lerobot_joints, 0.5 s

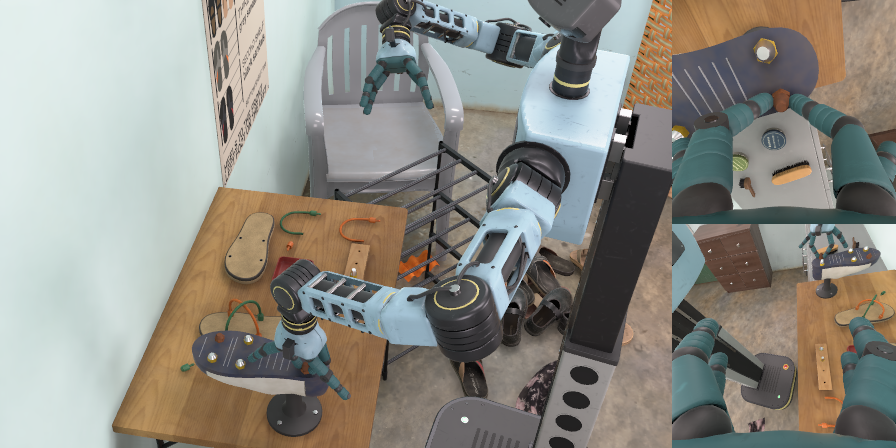R joints 48 51 -35 108 -56 88 -135, 388 -101 418, -30 80 -51, 95 24 -19, 112, tips 19 -66 131, 19 66 131, -19 66 131, -19 -66 131. L joints 27 91 -47 109 -95 70 -166, 372 445 184, 0 0 -100, -100 9 0, 12, tips 18 11 132, 19 -17 133, -19 -91 115, -19 95 113. Torso joints 866. Base. Camera -13 1266 1341, 27 -70 -66, -93 -37 0
{"right_j1.pos": 48.1, "right_j2.pos": 50.6, "right_j3.pos": -34.7, "right_j4.pos": 107.8, "right_j5.pos": -55.6, "right_j6.pos": 87.9, "right_j7.pos": -135.3, "right_grip.pos": 100, "right_thumb_x.pos": 18.6, "right_thumb_y.pos": -65.9, "right_thumb_z.pos": 131.2, "right_index_x.pos": 18.6, "right_index_y.pos": 65.7, "right_index_z.pos": 131.2, "right_middle_x.pos": -18.6, "right_middle_y.pos": 65.7, "right_middle_z.pos": 131.2, "right_ring_x.pos": -18.6, "right_ring_y.pos": -65.7, "right_ring_z.pos": 131.2, "left_j1.pos": 26.5, "left_j2.pos": 91.4, "left_j3.pos": -47.2, "left_j4.pos": 108.7, "left_j5.pos": -95.5, "left_j6.pos": 70.2, "left_j7.pos": -166.5, "left_grip.pos": 11, "left_thumb_x.pos": 18.1, "left_thumb_y.pos": 11.4, "left_thumb_z.pos": 132.2, "left_index_x.pos": 18.6, "left_index_y.pos": -17.1, "left_index_z.pos": 132.5, "left_middle_x.pos": -18.6, "left_middle_y.pos": -91.3, "left_middle_z.pos": 115.3, "left_ring_x.pos": -18.6, "left_ring_y.pos": 94.9, "left_ring_z.pos": 112.6, "t1.pos": 866.5, "forward.pos": 0.0, "left.pos": 0.0, "turn_left.pos": 0.0}

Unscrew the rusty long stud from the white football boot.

{"right_j1.pos": 48.4, "right_j2.pos": 50.3, "right_j3.pos": -34.9, "right_j4.pos": 107.4, "right_j5.pos": -55.7, "right_j6.pos": 88.1, "right_j7.pos": -135.3, "right_grip.pos": 100, "right_thumb_x.pos": 18.6, "right_thumb_y.pos": -65.8, "right_thumb_z.pos": 131.2, "right_index_x.pos": 18.6, "right_index_y.pos": 65.7, "right_index_z.pos": 131.2, "right_middle_x.pos": -18.6, "right_middle_y.pos": 65.7, "right_middle_z.pos": 131.2, "right_ring_x.pos": -18.6, "right_ring_y.pos": -65.7, "right_ring_z.pos": 131.2, "left_j1.pos": 25.7, "left_j2.pos": 93.2, "left_j3.pos": -47.8, "left_j4.pos": 110.6, "left_j5.pos": -95.5, "left_j6.pos": 68.3, "left_j7.pos": -134.1, "left_grip.pos": 0, "left_thumb_x.pos": 18.1, "left_thumb_y.pos": -3.5, "left_thumb_z.pos": 125.9, "left_index_x.pos": 18.6, "left_index_y.pos": -9.9, "left_index_z.pos": 130.2, "left_middle_x.pos": -18.6, "left_middle_y.pos": -91.5, "left_middle_z.pos": 115.4, "left_ring_x.pos": -18.6, "left_ring_y.pos": 95.1, "left_ring_z.pos": 112.3, "t1.pos": 866.3, "forward.pos": 0.1, "left.pos": 0.1, "turn_left.pos": 0.0}
